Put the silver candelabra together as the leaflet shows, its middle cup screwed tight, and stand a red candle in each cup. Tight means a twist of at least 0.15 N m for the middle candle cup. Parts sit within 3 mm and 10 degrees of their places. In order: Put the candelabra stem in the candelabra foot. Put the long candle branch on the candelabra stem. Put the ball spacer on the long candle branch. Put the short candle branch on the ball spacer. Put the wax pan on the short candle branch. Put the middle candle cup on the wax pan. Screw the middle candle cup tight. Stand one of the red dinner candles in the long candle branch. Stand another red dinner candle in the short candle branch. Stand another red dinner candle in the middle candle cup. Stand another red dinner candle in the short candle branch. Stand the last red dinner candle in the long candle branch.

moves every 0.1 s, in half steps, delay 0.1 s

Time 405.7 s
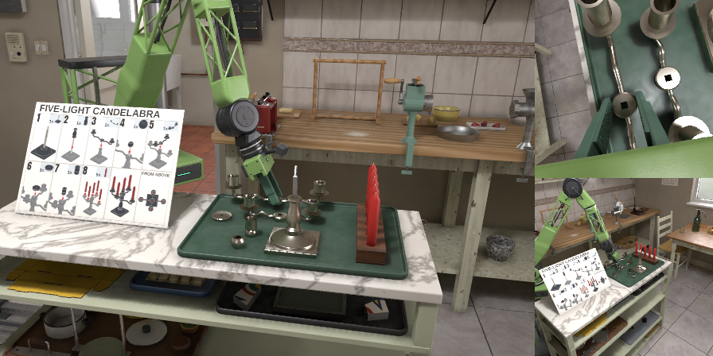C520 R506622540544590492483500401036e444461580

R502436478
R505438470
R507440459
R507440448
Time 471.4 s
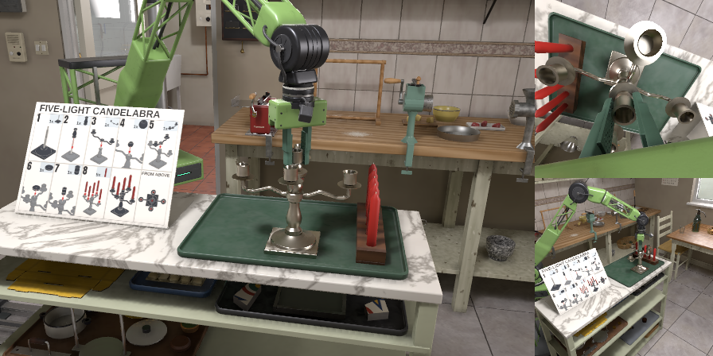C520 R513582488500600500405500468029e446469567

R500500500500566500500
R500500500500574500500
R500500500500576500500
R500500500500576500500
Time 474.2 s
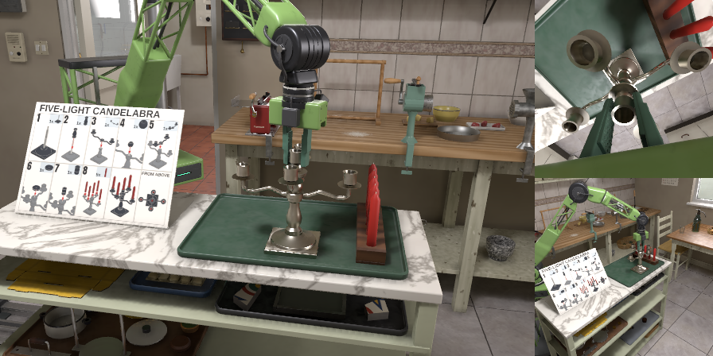C520 R513582488500600500582500443029e446469567

R499500497500576500500
R499500497500576500500
R498500499500576500500
R498500499500576500500
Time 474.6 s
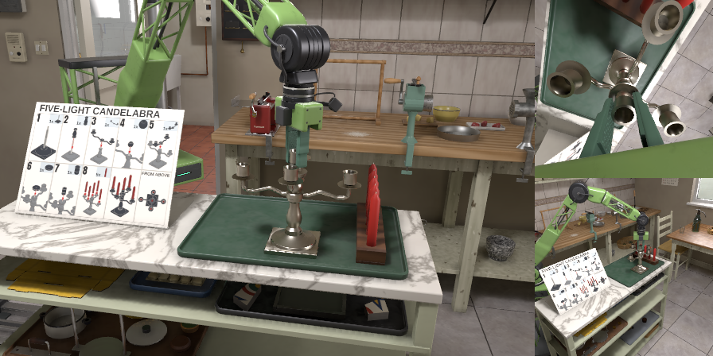C520 R513582488500600500543500410029e446469567

R498498499500576500500
R498498499500576500500
R498498499500576500500
R498498499500576500500
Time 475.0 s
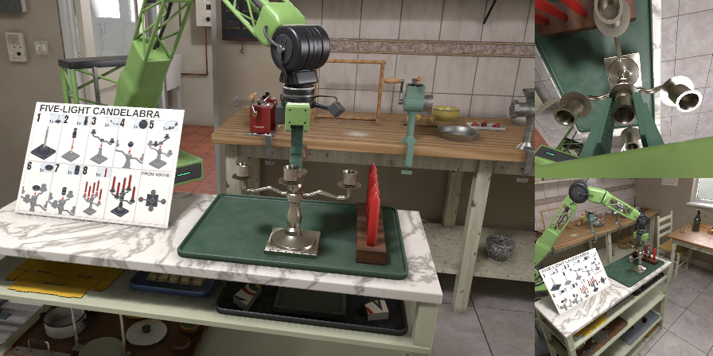C520 R514582488500600500485500401029e446469567

R498498499500572500500
R498498499500548500500
R498498499500518500500
R498498499500504500500
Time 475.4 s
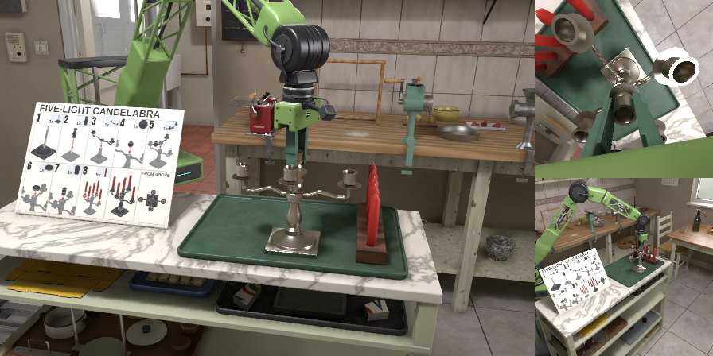C520 R513582488500600500445500417029e446469567

hold
R500498500500500500510
hold
R498498499500498500500
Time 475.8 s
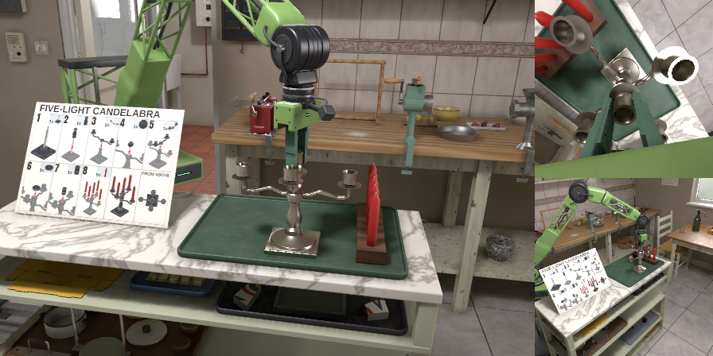C520 R513582488500600500444500417038e446469567

hold
R499502502500498500500
R501502503500474500500
R500500500500442500500
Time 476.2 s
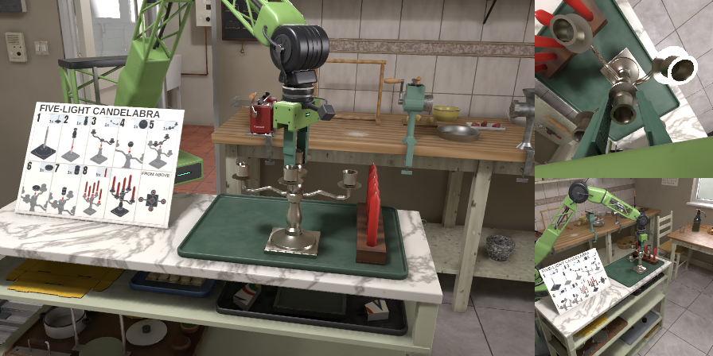C520 R513582488500600500447500415039e446469567

R501500498500428500500
R500500500500426500500
R500500500500426500500
R500498500500426500500
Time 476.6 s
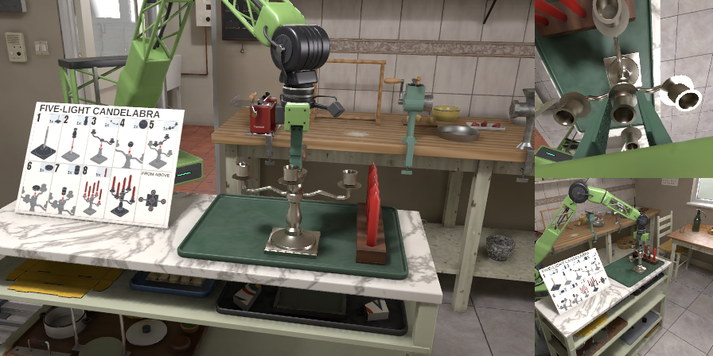C520 R513582488500600500499500400039e446469567

R500500500500426500500
R500500500500426500500
R500500500500426500500
R500500500500424500500
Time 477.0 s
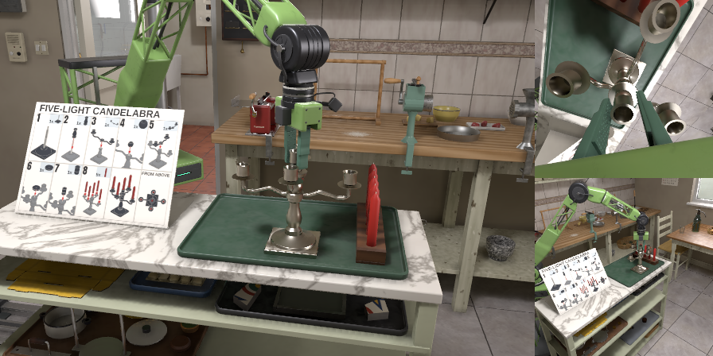C520 R513582488500600500560500420039e446469567

R500500500500424500500
R500500500500426500500
R500500500500426500500
R500500500500426500500
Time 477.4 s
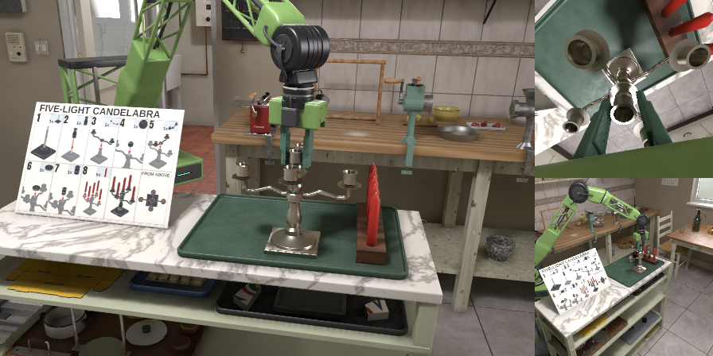C520 R513582488500600500594500466039e446469567

R500500500500426500500
R500500500500426500500
R500500500500426500500
R500500500500426500500
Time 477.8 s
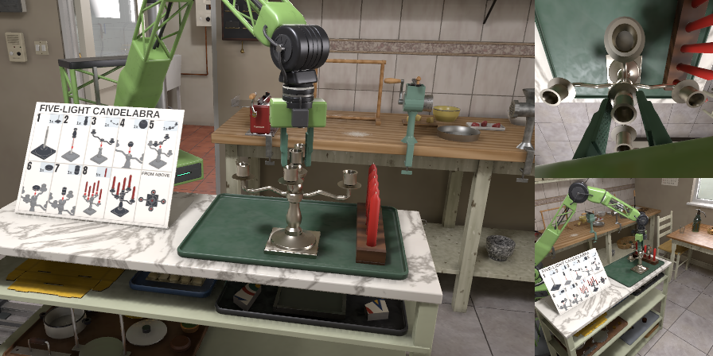C520 R513582488500600500597500523039e446469567

R500500500500426500500
R500500500500428500500
R500500500500452500500
R500500500500482500500
